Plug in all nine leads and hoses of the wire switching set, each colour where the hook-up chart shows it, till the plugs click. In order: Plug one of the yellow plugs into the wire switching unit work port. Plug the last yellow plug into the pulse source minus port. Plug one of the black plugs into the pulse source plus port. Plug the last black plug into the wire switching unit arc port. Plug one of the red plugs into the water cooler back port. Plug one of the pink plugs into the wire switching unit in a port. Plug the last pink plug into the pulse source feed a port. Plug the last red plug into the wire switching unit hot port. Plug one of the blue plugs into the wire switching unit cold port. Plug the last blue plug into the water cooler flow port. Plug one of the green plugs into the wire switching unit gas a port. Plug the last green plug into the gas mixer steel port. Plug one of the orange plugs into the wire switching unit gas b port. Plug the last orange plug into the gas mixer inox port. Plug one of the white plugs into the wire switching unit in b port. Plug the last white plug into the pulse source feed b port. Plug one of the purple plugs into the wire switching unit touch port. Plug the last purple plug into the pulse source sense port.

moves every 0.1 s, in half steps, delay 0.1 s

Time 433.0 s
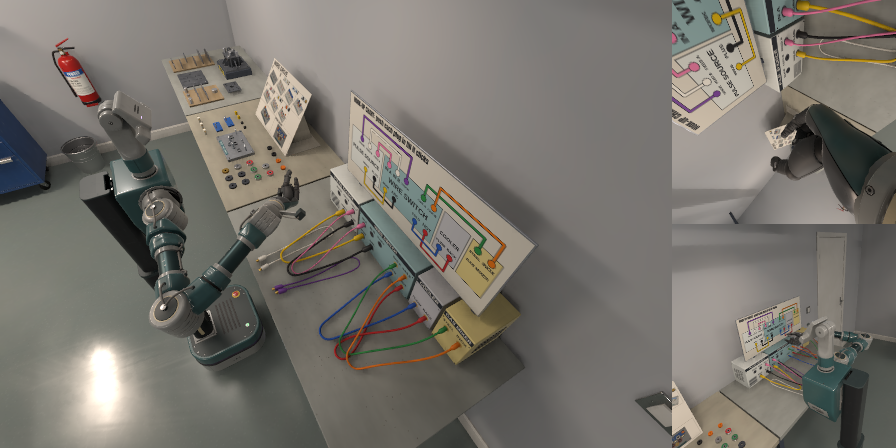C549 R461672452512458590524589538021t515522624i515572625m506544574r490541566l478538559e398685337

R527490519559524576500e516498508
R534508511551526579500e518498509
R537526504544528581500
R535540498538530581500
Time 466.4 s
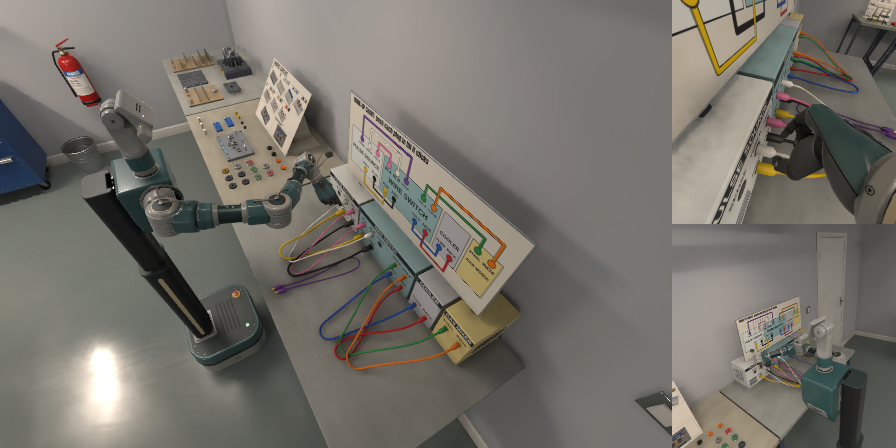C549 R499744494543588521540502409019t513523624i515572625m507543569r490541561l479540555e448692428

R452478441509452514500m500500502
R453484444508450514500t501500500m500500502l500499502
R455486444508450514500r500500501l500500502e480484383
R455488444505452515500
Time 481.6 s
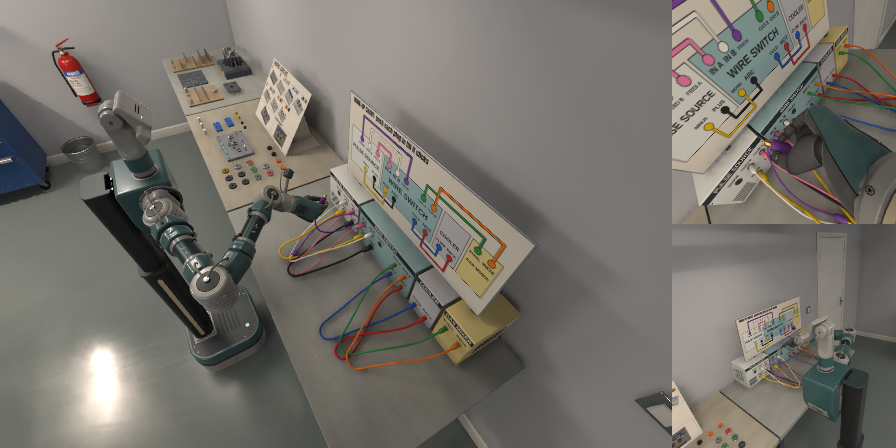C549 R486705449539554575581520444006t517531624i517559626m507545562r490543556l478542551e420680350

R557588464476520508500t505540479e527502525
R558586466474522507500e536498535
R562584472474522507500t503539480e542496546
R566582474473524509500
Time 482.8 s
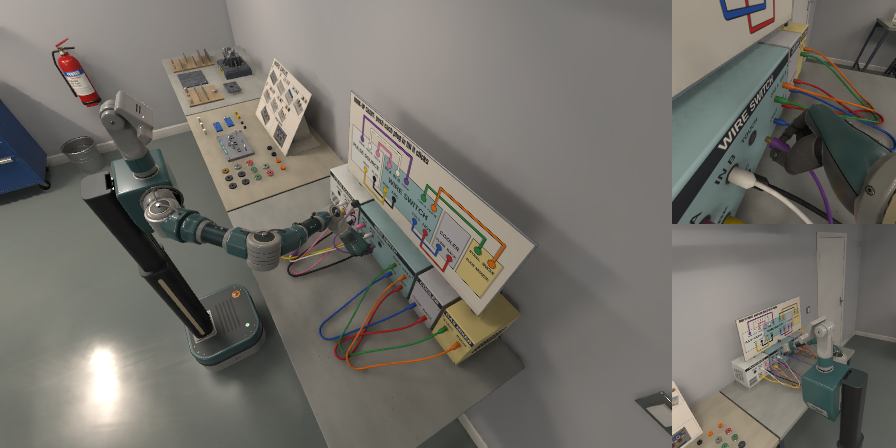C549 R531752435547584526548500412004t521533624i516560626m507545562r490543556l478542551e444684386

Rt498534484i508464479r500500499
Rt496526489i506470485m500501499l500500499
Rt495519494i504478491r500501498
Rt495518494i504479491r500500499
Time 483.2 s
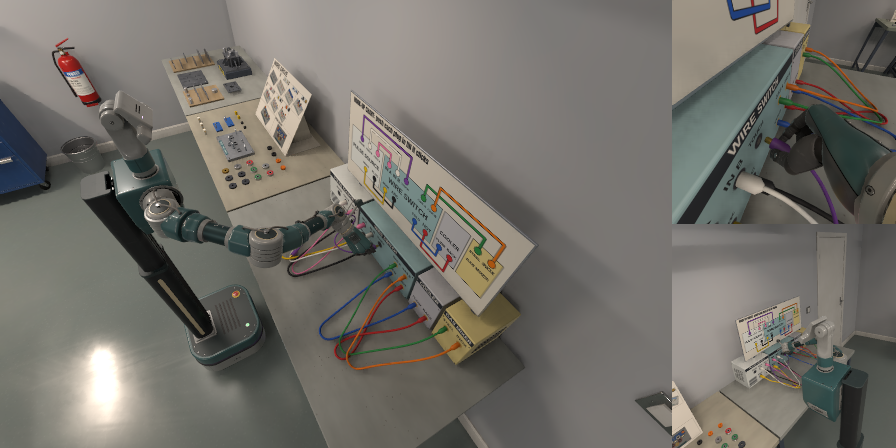C549 R533752435548584526548500412005t520532624i516560626m507545562r490543556l478542550e445685388

Rm500500501l501500500
Rt499520493r500500501l501500501
hold
Rt502521493i502480492
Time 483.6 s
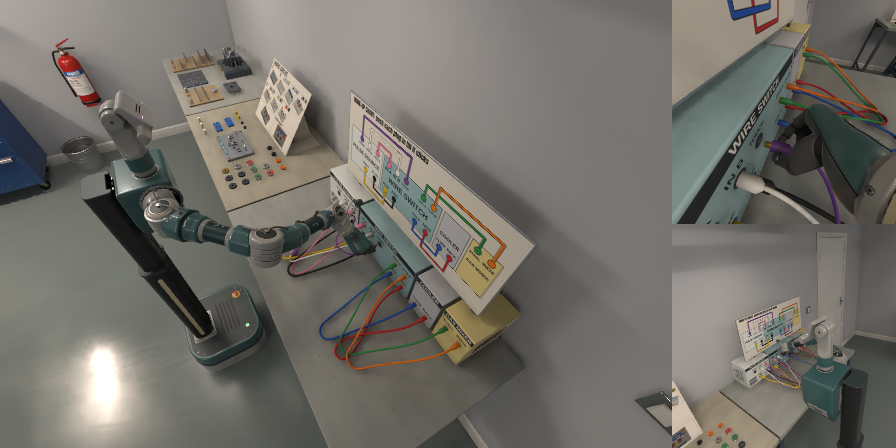C549 R533752436548584526548500412007t515530625i517559625m507546562r490543555l478542550e445685388

hold
hold
hold
hold
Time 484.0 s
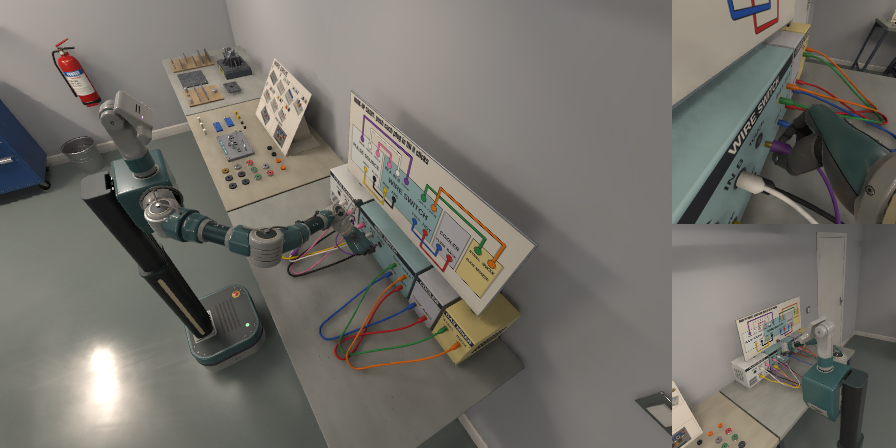C549 R533752436548584526548500412007t515530625i516559625m507546562r490544556l478542551e445685388

R499498502
R503500503t503521493i504481492
R504502506
R504504506
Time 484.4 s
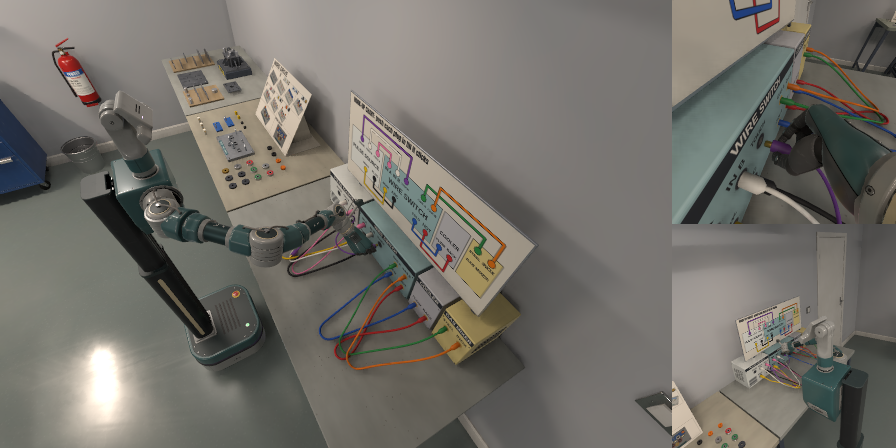C549 R534753436548584526548500412007t516530625i517559626m507546562r490544556l478542551e445685389

R506502507
R507500505
R509496505499498502500
R508494507497498507500t503521493
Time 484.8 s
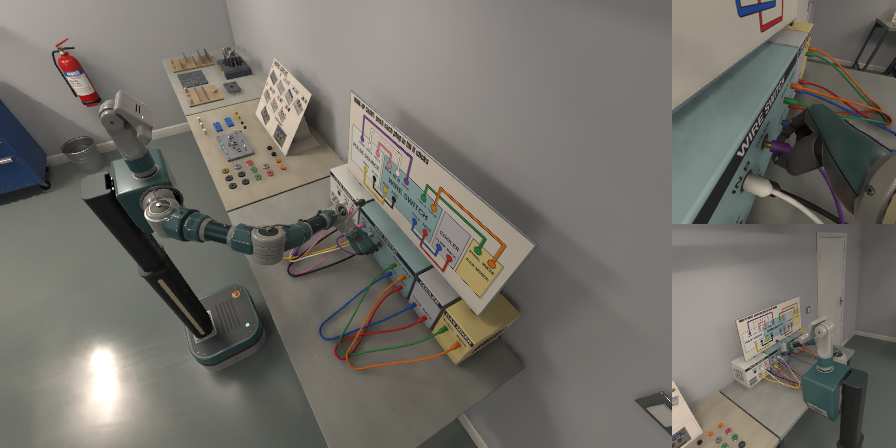C549 R536753437547584526548500412007t516530625i519559626m507546562r490544556l478542551e446686391

R511492511493500512500t505525491i501477490
R508494512495500509500t507529489i502473487
R505496510499500504500t509533486i504470485
R497500501501500498500t511536483i507467482
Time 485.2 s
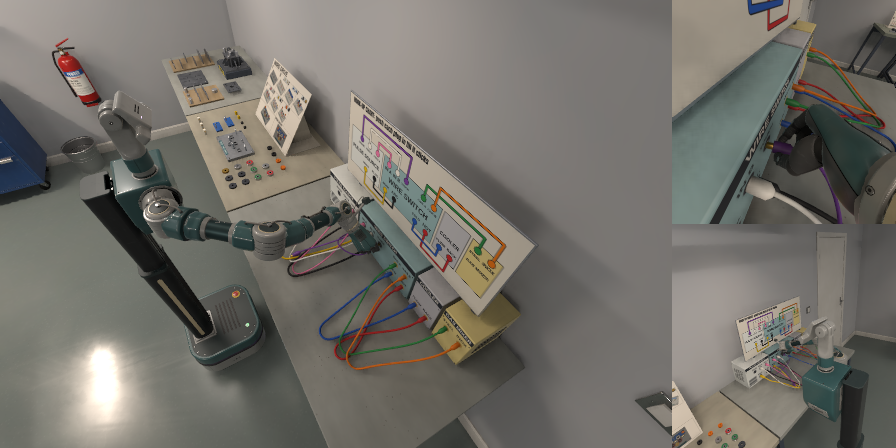C549 R537753437542588523548500412006t513531624i516559625m507546562r490544556l478542551e447686395

hold
hold
hold
hold
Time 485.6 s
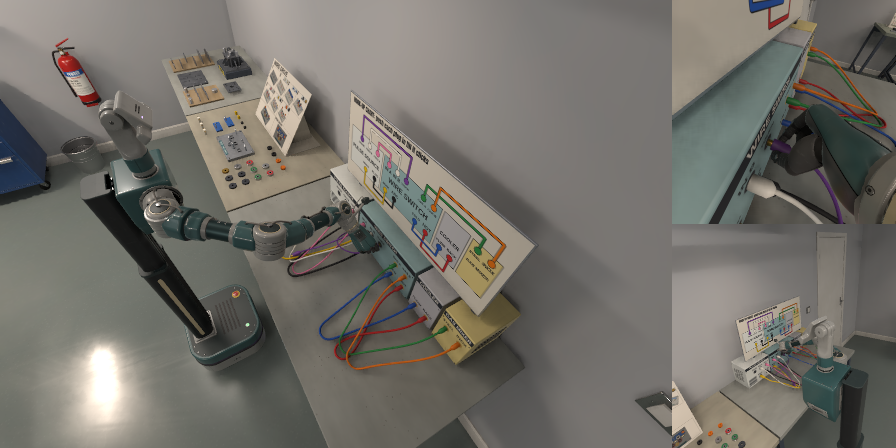C549 R537753438542588523548500412006t518531624i516559625m507546562r490544556l478542551e447686395

hold
Rt505539481i508464479
Rt505540479i509462477
hold
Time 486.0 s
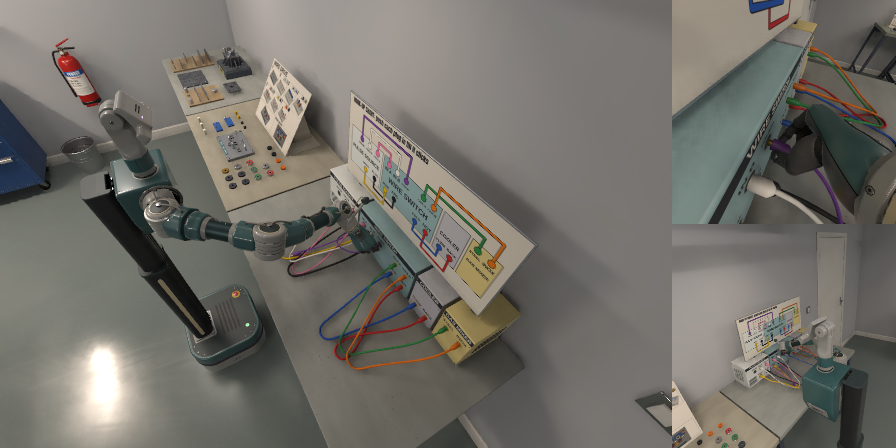C549 R537753438542588523548500412006t519531624i516559625m507546562r490544556l478542551e447686395

hold
hold
hold
hold
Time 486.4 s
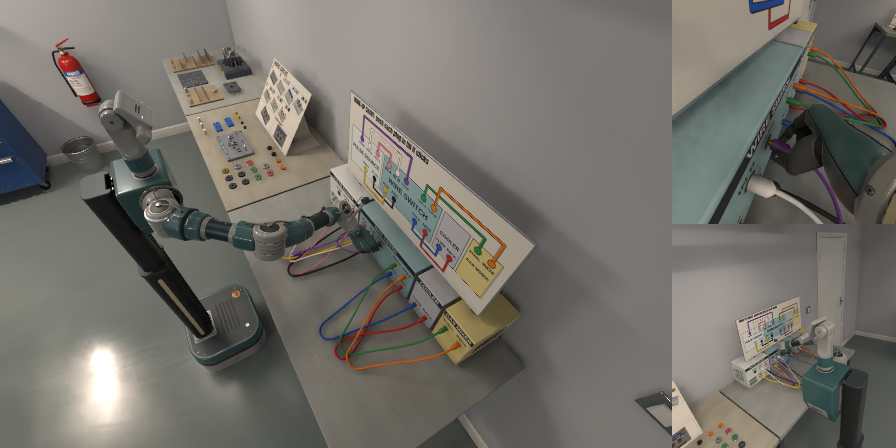C549 R537753438542588523548500412006t519531624i516559625m507546562r490544556l478542551e447686395

R504496501500504500500
R507494505500506500500
R509494505499506502500
R510492508499506502500
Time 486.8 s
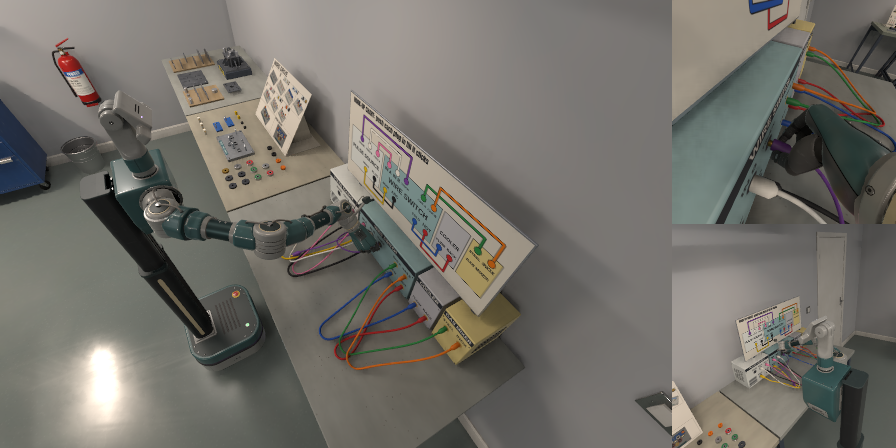C549 R537753438542588522546500411006t517531624i516559625m507546562r490544556l478542551e447686396

R511492511500508500500
R513494511
R515496512501506498500
R514496514
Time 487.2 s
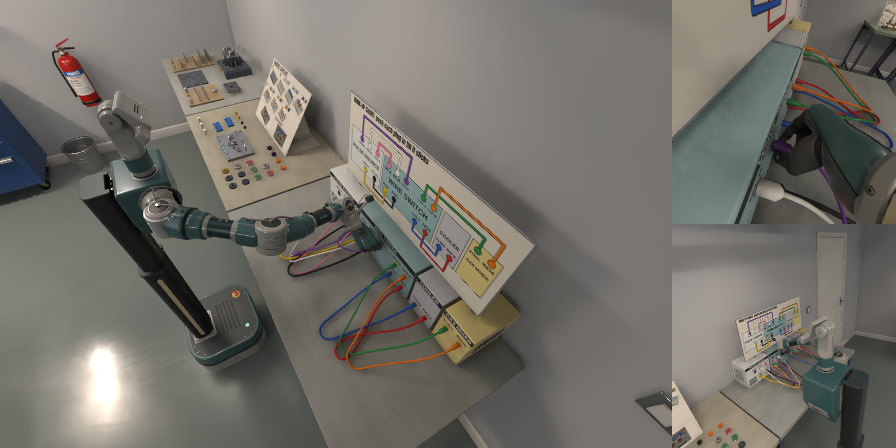C549 R539752439542589520542500409006t515532624i516559625m507546562r490544556l478542551e448687400

R512496513501504498500
Rt506539480
R511496511
hold
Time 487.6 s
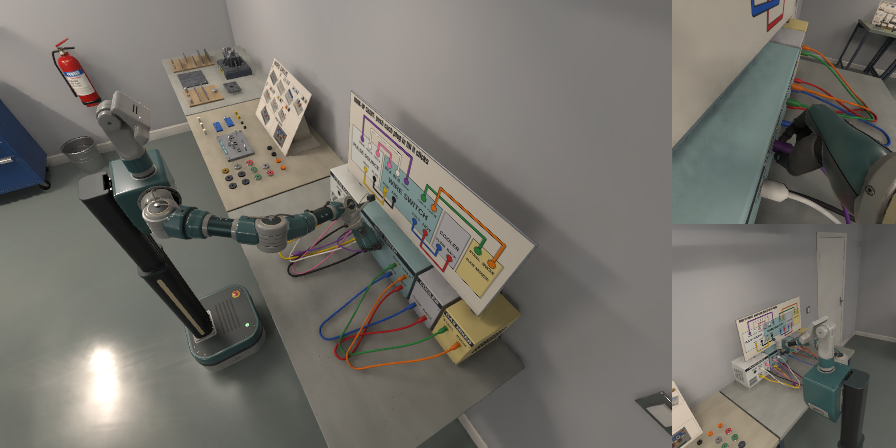C549 R539752439542589518539500408005t512533624i515560625m507546562r490544556l478542551e448687403

hold
hold
hold
hold
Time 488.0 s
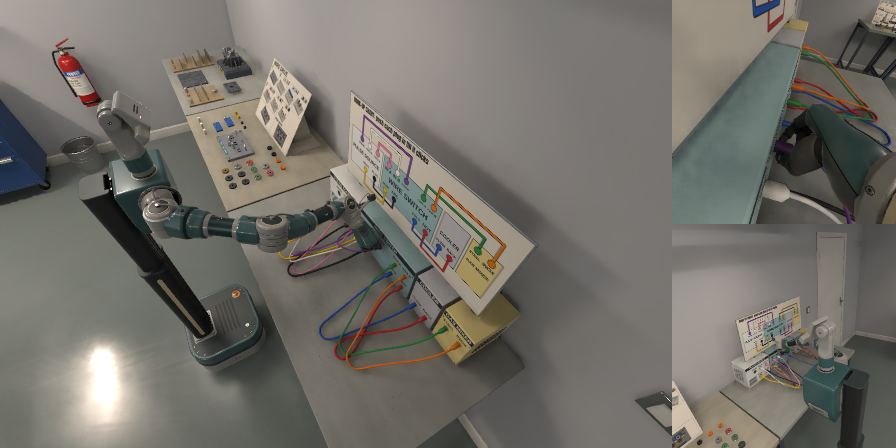C549 R540752439542589518539501408005t511533623i515560626m507546562r490544556l478542551e448687403

hold
hold
hold
hold
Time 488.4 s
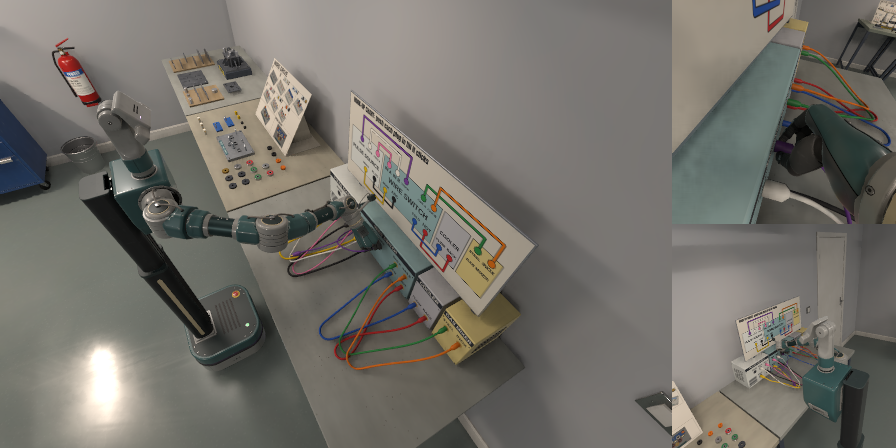C549 R540752439542589518539501408005t511533623i515560626m507546562r490544556l478542551e448687403

hold
hold
hold
hold
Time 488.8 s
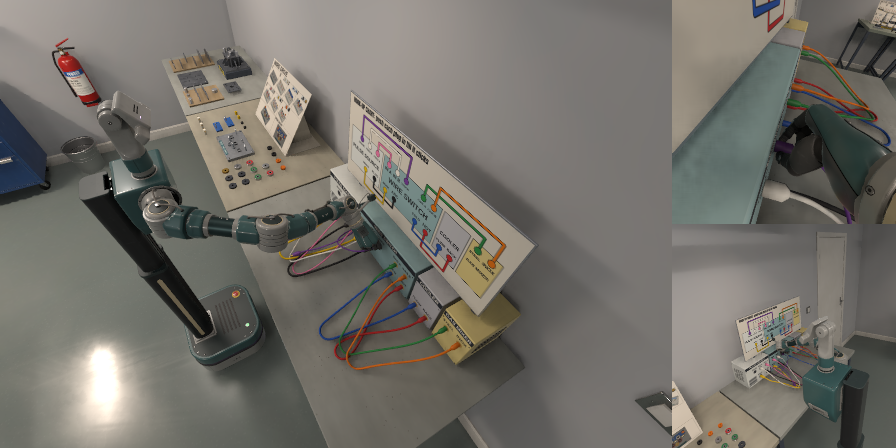C549 R540752439542589518539501408005t510533623i515560626m507546562r490544556l478542551e448687403

hold
hold
hold
hold
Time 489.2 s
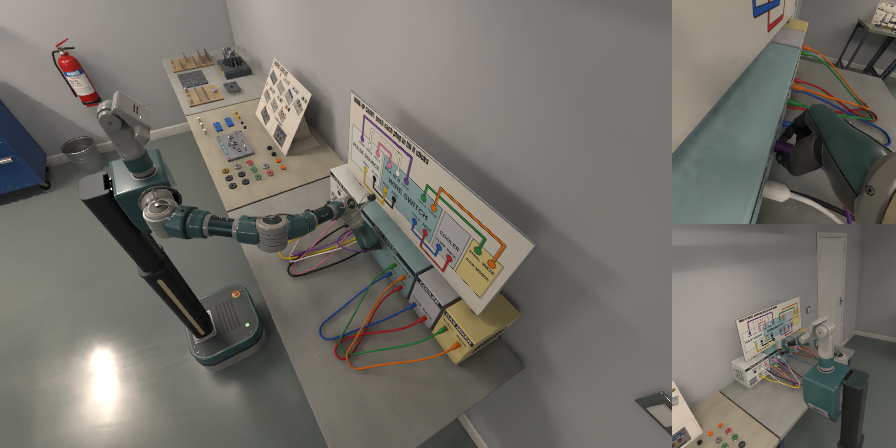C549 R540752439542589518539500408005t510533623i515560626m507546562r490544556l478542551e448687403

hold
hold
hold
hold
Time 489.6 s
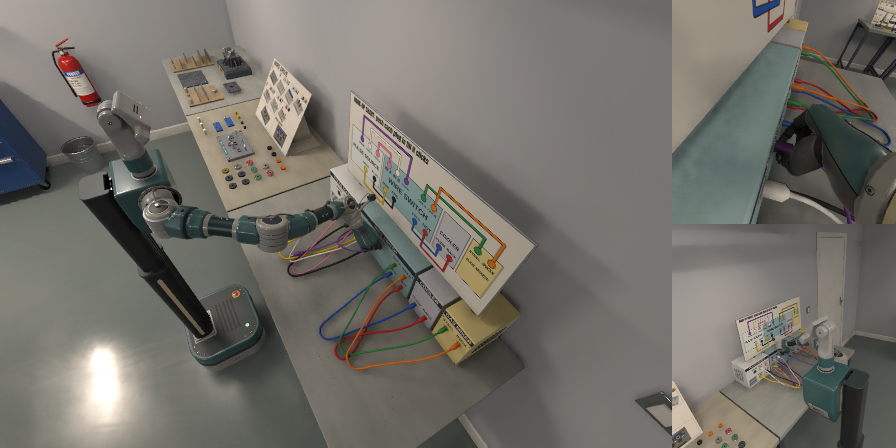C549 R540752439542589518539500408005t510533623i515560626m507546562r490544556l478542551e448687403

hold
hold
hold
hold
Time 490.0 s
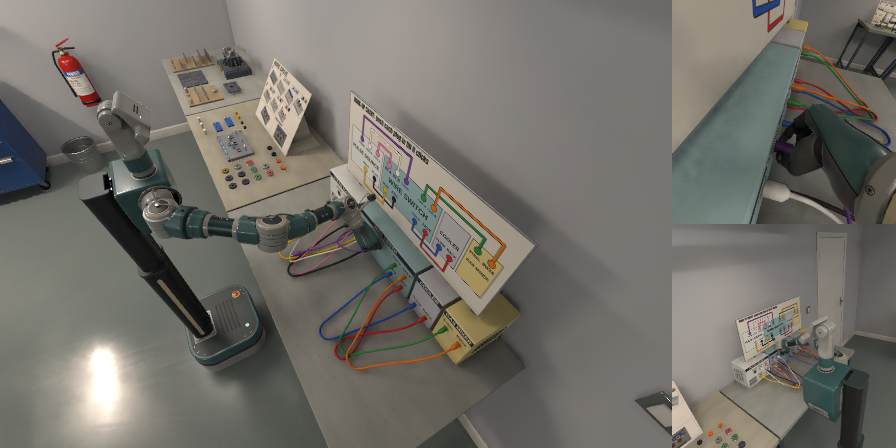C549 R540752439542589518539500408005t510533623i515560626m507546562r490544556l478542551e448687403

hold
hold
hold
hold
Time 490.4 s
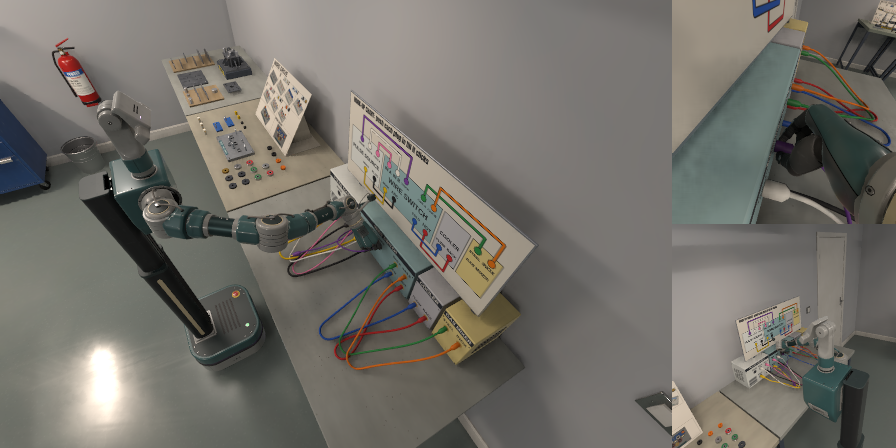C549 R540752439542589518539500408005t510533623i515560626m507546562r490544556l478542551e448687403

hold
hold
hold
hold
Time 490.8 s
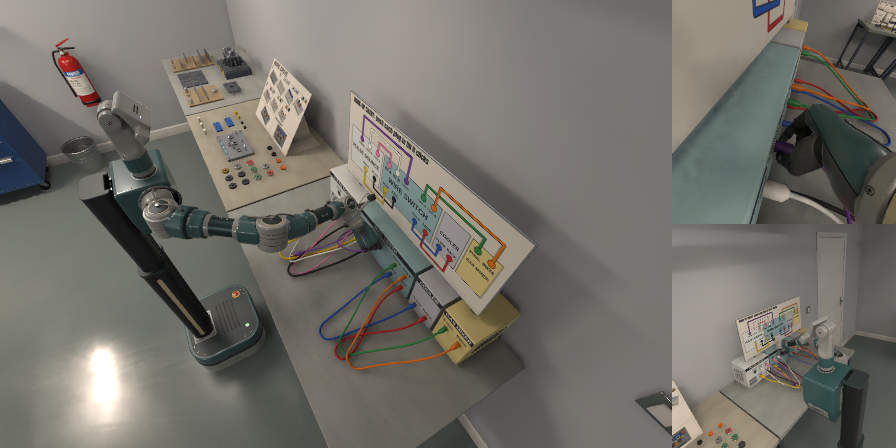C549 R540752439542589518539500408005t510533623i515560626m507546562r490544556l478542551e448687403

hold
hold
hold
hold
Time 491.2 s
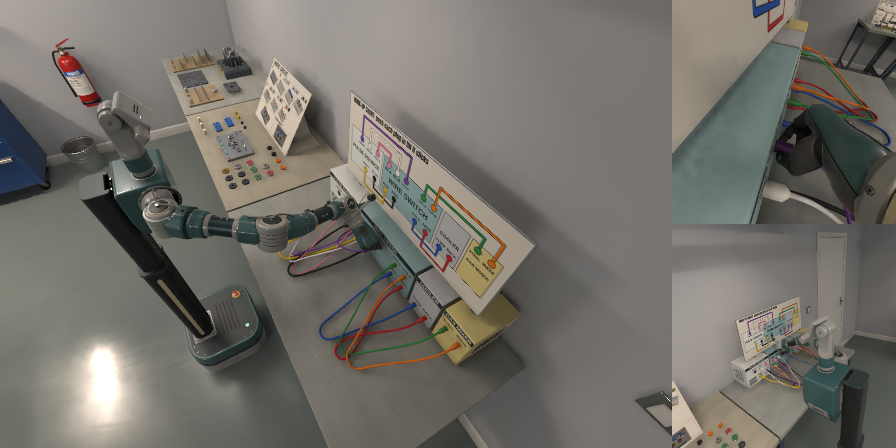C549 R540752439542589518539500408005t510533623i515560626m507546562r490544556l478542551e448687403

hold
hold
hold
hold
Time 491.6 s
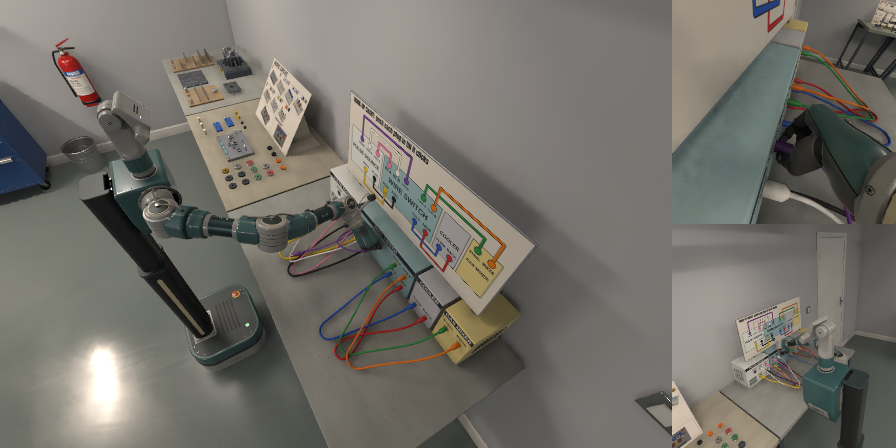C549 R540752439542589518539500408005t510533623i515560626m507546562r490544556l478542551e448687403

hold
hold
hold
hold
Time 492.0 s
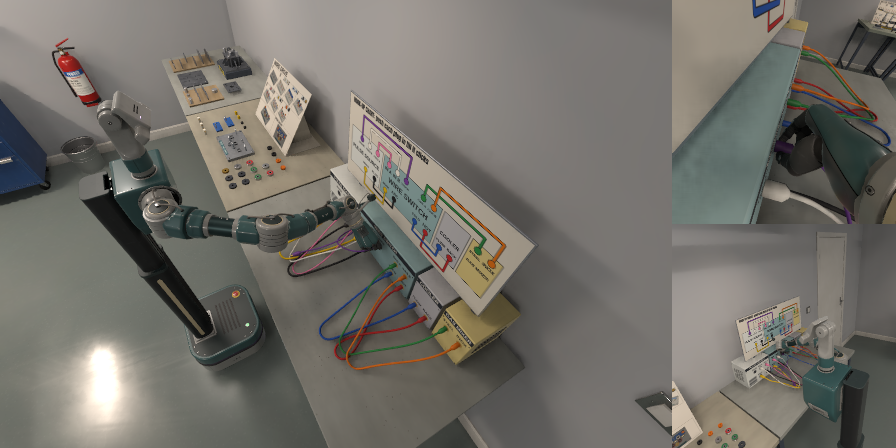C549 R540752439542589518539500408005t510533623i515560626m507546562r490544556l478542551e448687403

hold
hold
hold
hold
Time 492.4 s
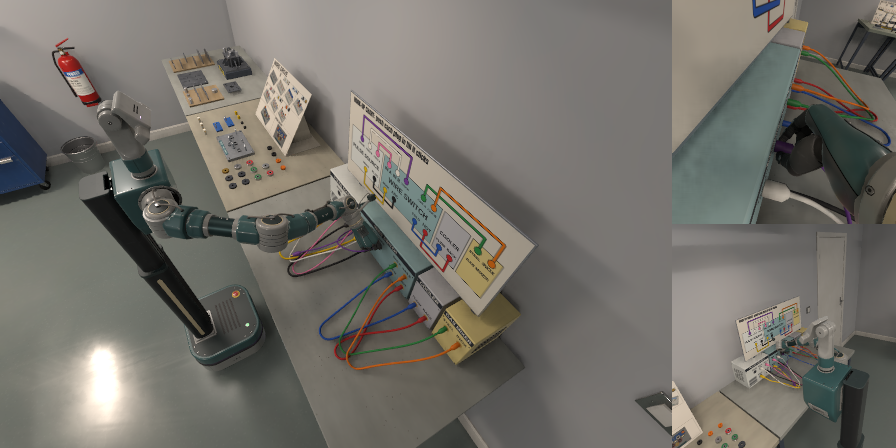C549 R540752439542589518539500408005t510533623i515560626m507546562r490544556l478542551e448687403

hold
hold
hold
hold
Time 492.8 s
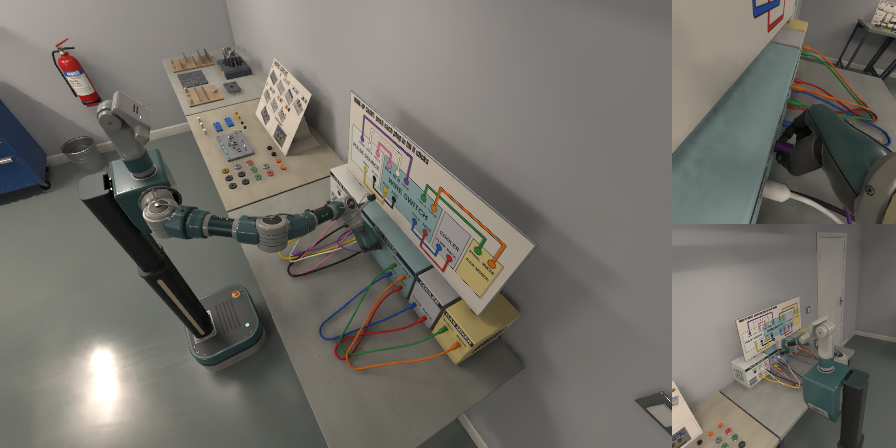C549 R540752439542589518539500408005t510533623i515560626m507546562r490544556l478542551e448687403

hold
hold
hold
hold
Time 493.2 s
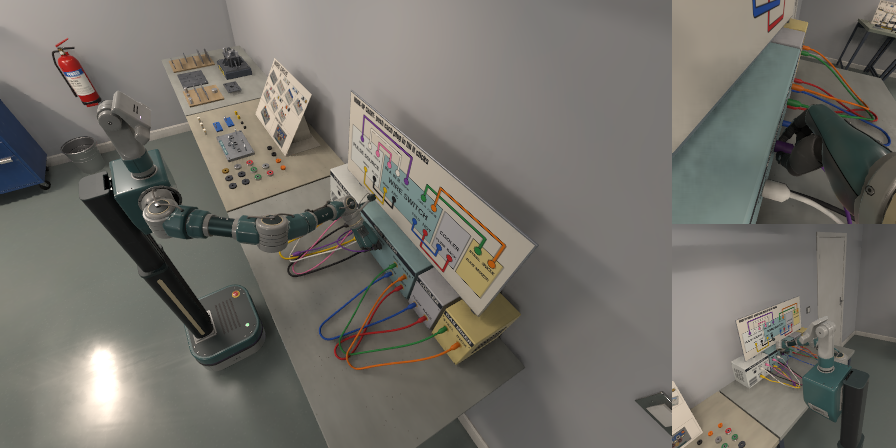C549 R540752439542589518539500408005t510533623i515560626m507546562r490544556l478542551e448687403

hold
hold
hold
hold
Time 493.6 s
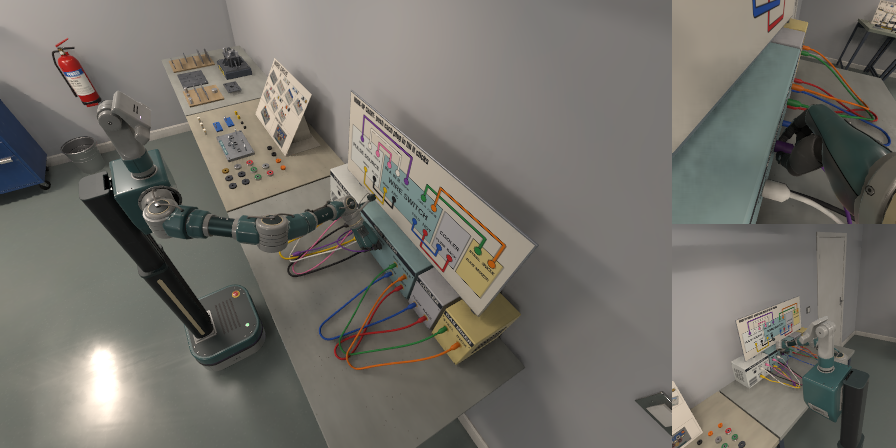C549 R540752439542589518539500408005t510533623i515560626m507546562r490544556l478542551e448687403

hold
hold
hold
hold
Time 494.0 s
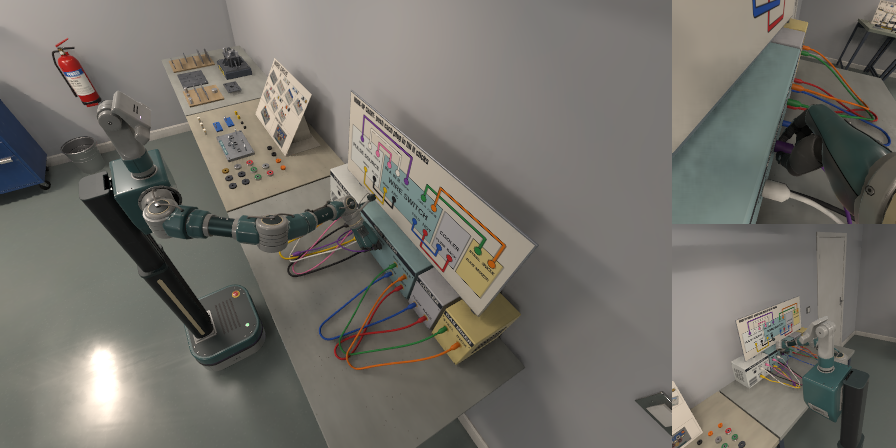C549 R540752439542589518539500408005t510533623i515560626m507546562r490544556l478542551e448687403

hold
hold
hold
hold
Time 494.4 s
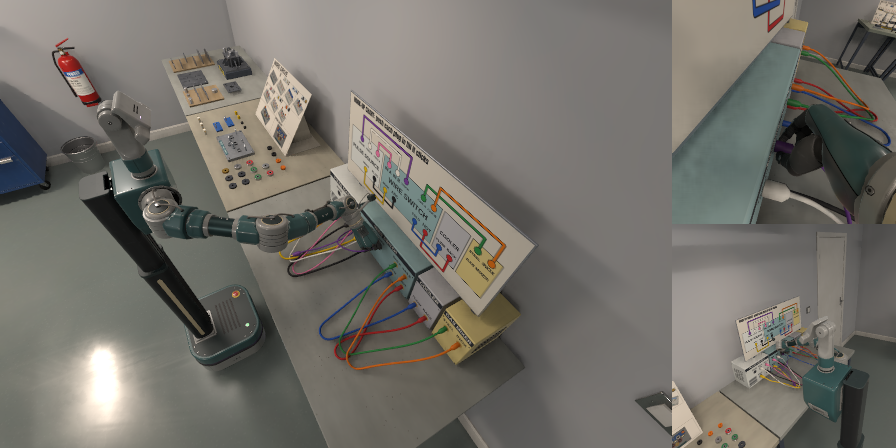C549 R540752439542589518539500408005t510533623i515560626m507546562r490544556l478542551e448687403

hold
hold
hold
hold
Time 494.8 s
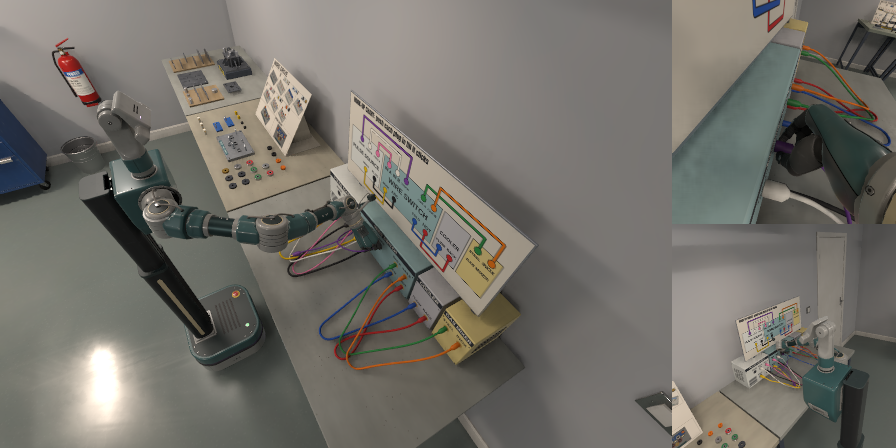C549 R540752439542589518539500408005t510533623i515560626m507546562r490544556l478542551e448687403

hold
hold
hold
hold
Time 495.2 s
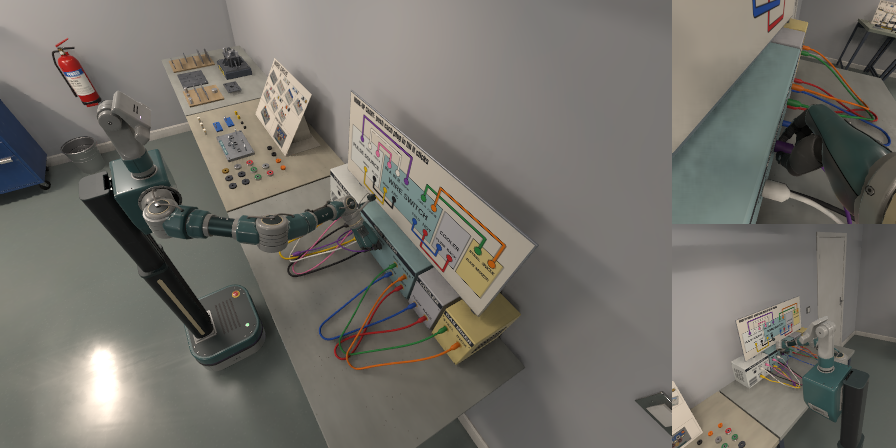C549 R540752439542589518539500408005t510533623i515560626m507546562r490544556l478542551e448687403

hold
hold
hold
hold
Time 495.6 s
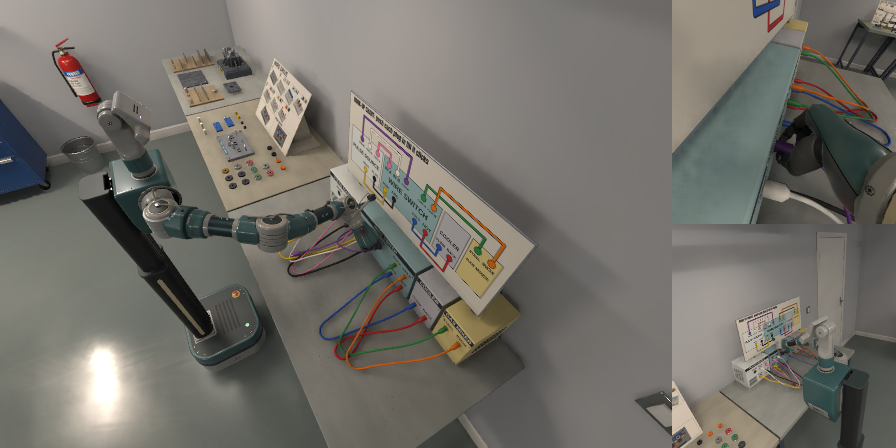C549 R540752439542589518539500408005t510533623i515560626m507546562r490544556l478542551e448687403

hold
hold
hold
hold
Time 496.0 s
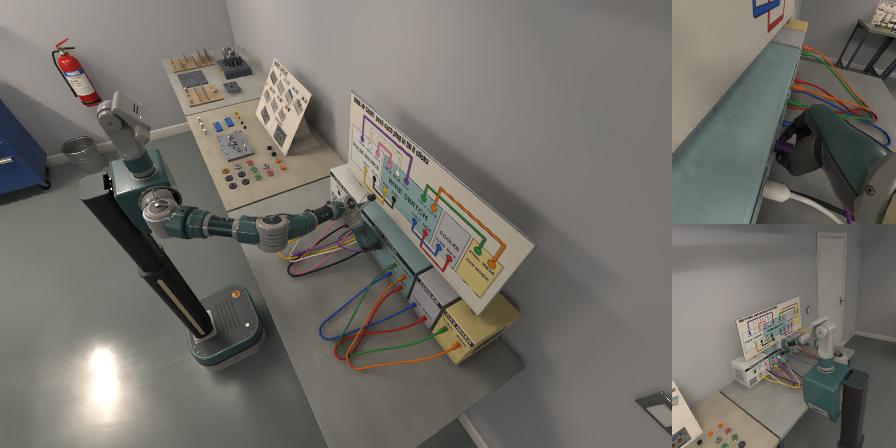C549 R540752439542589518539500408005t510533623i515560626m507546562r490544556l478542551e448687403

hold
hold
hold
hold
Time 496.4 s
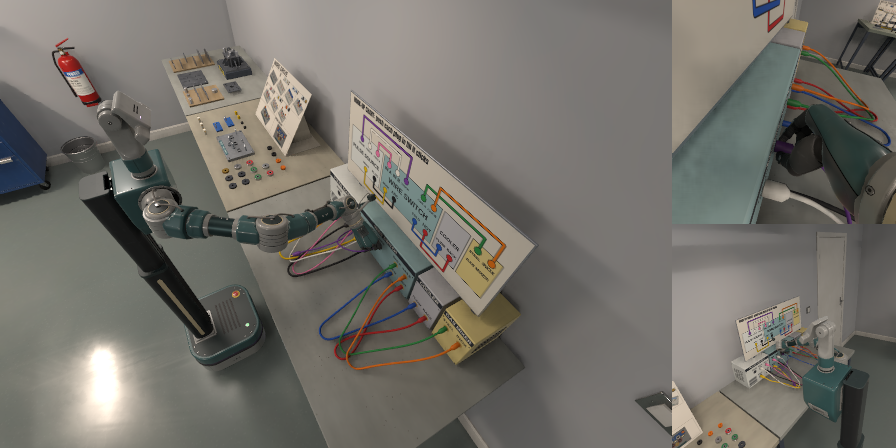C549 R540752439542589518539500408005t510533623i515560626m507546562r490544556l478542551e448687403

hold
hold
hold
hold
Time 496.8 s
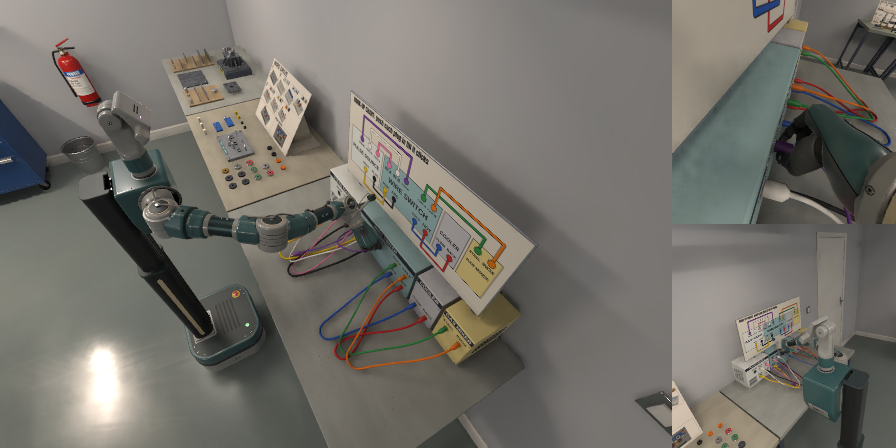C549 R540752439542589518539500408005t510533623i515560626m507546562r490544556l478542551e448687403

hold
hold
hold
hold
